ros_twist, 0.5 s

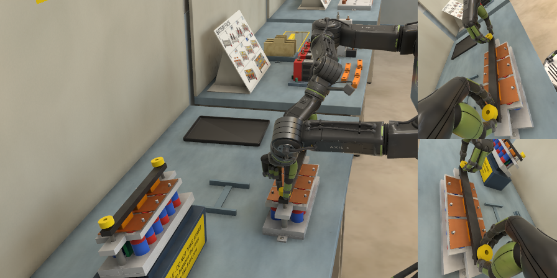R 433 115 127, 0 0 -100, 75 67 0, 21, tips 14 28 124, 24 63 125, 6 65 125, -10 40 59, -21 40 53. L 475 382 126, 0 -1 -100, -20 98 -1, 21, tips 14 -29 124, 24 -65 125, 6 -66 125, -10 -41 57, -21 -40 52. Base. Camera 460 1639 822, 14 -90 -40, -99 -14 -4

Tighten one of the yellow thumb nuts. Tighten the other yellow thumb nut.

right_twist: {linear: {x: 0.000, y: -0.001, z: 0.000}, angular: {x: 0.00, y: 0.00, z: -1.97}}
right_gripper: {position: 0.007}
right_thumb: {thumb_x: -0.001, thumb_y: -0.008, thumb_z: 0.004}
right_index: {index_x: 0.000, index_y: 0.002, index_z: 0.000}
right_middle: {middle_x: 0.000, middle_y: 0.005, middle_z: 0.003}
right_ring: {ring_x: -0.001, ring_y: 0.002, ring_z: -0.002}
right_little: {little_x: -0.001, little_y: 0.002, little_z: -0.002}
left_twist: {linear: {x: 0.001, y: 0.000, z: 0.000}, angular: {x: 0.01, y: -0.02, z: -1.98}}
left_gripper: {position: 0.006}
left_thumb: {thumb_x: 0.001, thumb_y: 0.008, thumb_z: 0.004}
left_index: {index_x: 0.000, index_y: -0.006, index_z: 0.003}
left_middle: {middle_x: 0.000, middle_y: -0.007, middle_z: 0.004}
left_ring: {ring_x: -0.002, ring_y: -0.003, ring_z: -0.004}
left_little: {little_x: -0.001, little_y: -0.002, little_z: -0.001}
cmd_vel: {linear: {x: 0.000, y: 0.000}, angular: {z: 0.000}}
